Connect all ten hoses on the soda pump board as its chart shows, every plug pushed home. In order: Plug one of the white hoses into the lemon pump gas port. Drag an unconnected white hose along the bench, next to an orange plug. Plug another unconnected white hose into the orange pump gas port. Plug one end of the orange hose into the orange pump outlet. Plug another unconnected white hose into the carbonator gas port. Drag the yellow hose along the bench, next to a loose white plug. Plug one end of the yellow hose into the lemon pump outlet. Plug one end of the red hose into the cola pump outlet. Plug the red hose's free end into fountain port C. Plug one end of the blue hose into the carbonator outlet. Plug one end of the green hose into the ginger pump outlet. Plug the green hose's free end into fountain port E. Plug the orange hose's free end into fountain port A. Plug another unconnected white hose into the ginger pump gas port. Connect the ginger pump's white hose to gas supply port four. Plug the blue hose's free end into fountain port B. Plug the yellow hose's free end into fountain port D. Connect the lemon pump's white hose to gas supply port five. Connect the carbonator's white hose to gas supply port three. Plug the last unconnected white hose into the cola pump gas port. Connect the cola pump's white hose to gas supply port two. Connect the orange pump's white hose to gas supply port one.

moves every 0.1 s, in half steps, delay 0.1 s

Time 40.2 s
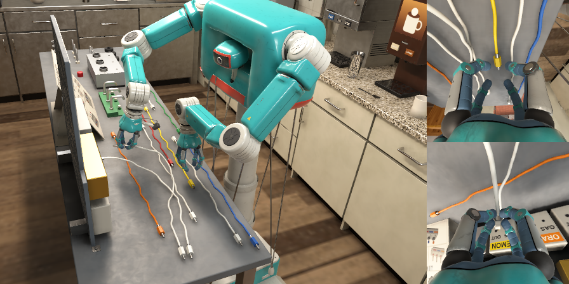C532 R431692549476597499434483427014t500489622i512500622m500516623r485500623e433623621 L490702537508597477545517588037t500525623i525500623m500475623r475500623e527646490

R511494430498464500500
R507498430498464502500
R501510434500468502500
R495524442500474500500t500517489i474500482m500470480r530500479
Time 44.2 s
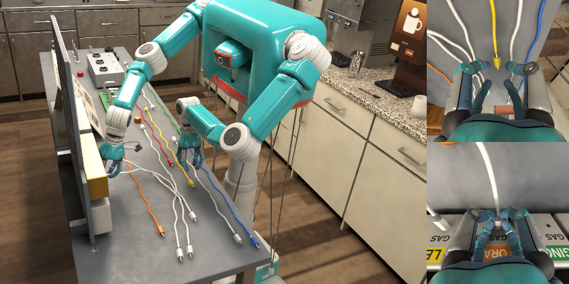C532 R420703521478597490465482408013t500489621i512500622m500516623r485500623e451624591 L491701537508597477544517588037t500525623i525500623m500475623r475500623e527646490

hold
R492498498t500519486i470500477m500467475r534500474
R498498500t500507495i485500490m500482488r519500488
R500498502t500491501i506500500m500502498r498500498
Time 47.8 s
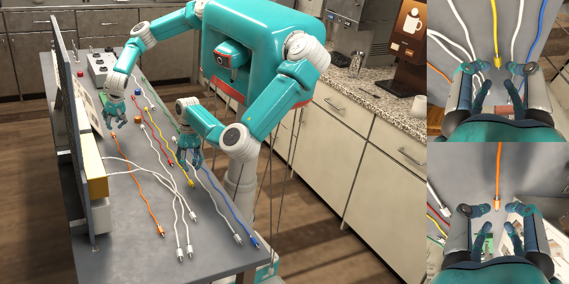C532 R408701606484597519407479531037t500475623i525500623m500525623r475500623e435625661 L490701537508597477545517588037t500525623i525500623m500475623r475500623e527646490

R500498504
hold
hold
R502512500500500504500
R500528498498500506500e504510494
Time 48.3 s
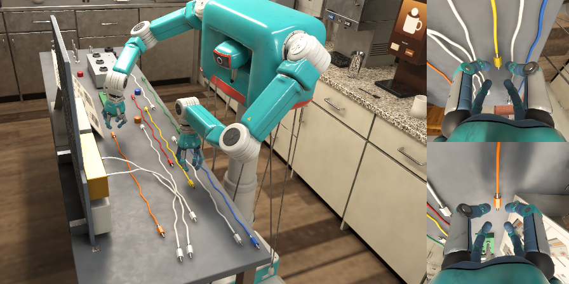C532 R408702607484597519408478532037t500475623i525500623m500525623r475500623e435625662 L490701537508597477545517588037t500525623i525500623m500475623r475500623e527646490

R500540498496500506500
R500544498496500506500
R502542500498500504500
R502532500498500504500
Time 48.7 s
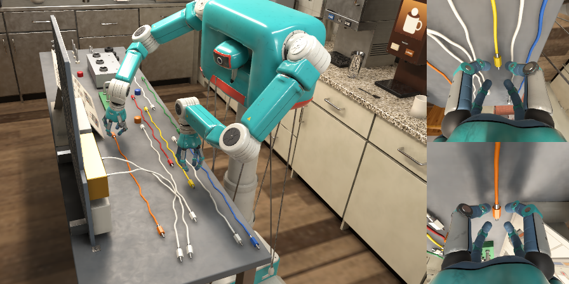C532 R407711606480596517409475533037t500475623i525500623m500525623r475500623e436628660 L490702537508597477545517588037t500525623i525500623m500475623r475500623e527646490

R502524500
R502518500
R500510500
R500506502
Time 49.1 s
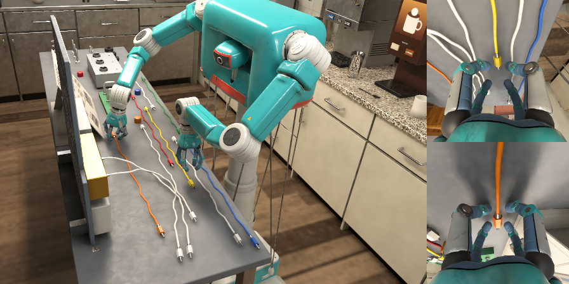C532 R408716606479596516409474533035t500477622i525500623m500525623r475500623e438632659 L491701537508597477544517588037t500525623i525500623m500475623r475500623e527646490

Rt500501502i495500500m500496500r504500500
hold
Rt500501502i495500500m500496500r504500500
Rt500502501i495500500m500496500r504500500
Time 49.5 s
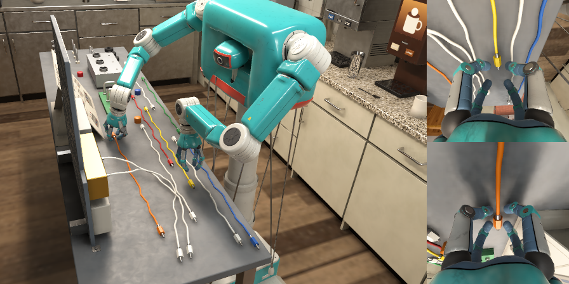C532 R408716606479596516409475533028t500481622i522500623m500522623r478500623e438632659 L491702537508597477545517588037t500525623i525500623m500475623r475500623e527646490

Rt500502501i495500500m500496500r504500500
Rt500502501i495500500m500496500r504500500
Rt500502501i494500499m500496500r505500500
Rt500502502i494500500m500496500r502500500
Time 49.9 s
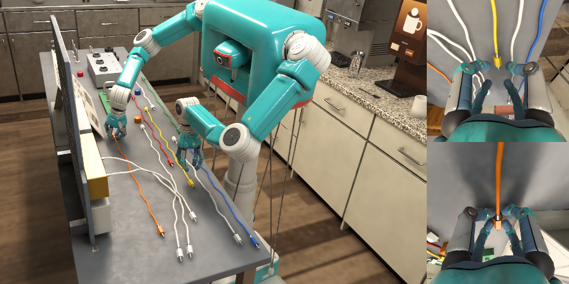C532 R407716606479596516409474533019t500486622i516500623m500518623r482500623e438632659 L491701537508597477545517588037t500525623i525500623m500475623r475500623e527646490

Rt500502501i495500500m500501500r499500500
Rt500499501i498500499m500498499r503500499
Rt500505497i489500494m500487495r513500495
Rt500506497i487500493m500486494r515500494
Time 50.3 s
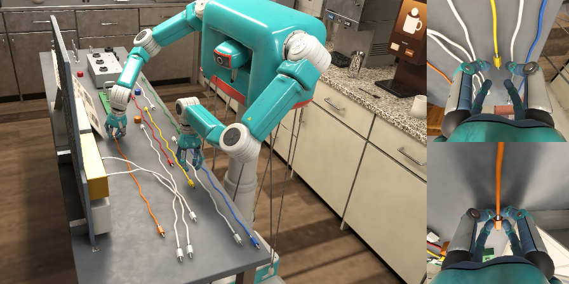C532 R408716606479596516409474533017t500488622i514500624m500518623r482500623e438632659 L491701537508597477545517588037t500525623i525500623m500475623r475500623e527646490

Rt500507497i487500493m500485494r514500494
Rt500507497i486500493m500485493r515500493
Rt500508496i485500492m500483492r516500492
Rt500509495i483500491m500482491r518500491
Ri482500490m500481490r519500490
R500492504t500510494i481500489m500480489r520500489
R500474504t500511494i480500488m500479488r521500489
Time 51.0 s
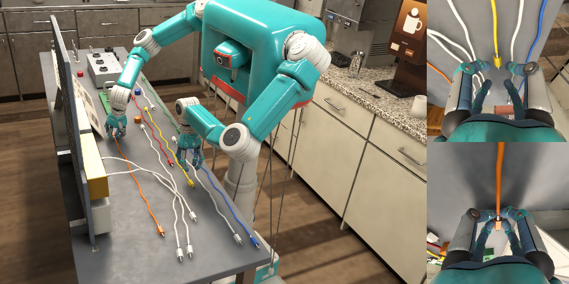C532 R407716606479596517409474533014t500489622i512500623m500517623r484500623e438632659 L491701537508597477545517588037t500525623i525500623m500475623r475500623e527646490

R500452502500494500500t500512493i479500487m500478487r522500487
R500432500500486498500i478500486m500476486r523500486
R502426498502478498500t500513492i477500485m500475485r525500485e480454518
R504432492502470498500t500514491i476500484m500474484r526500484
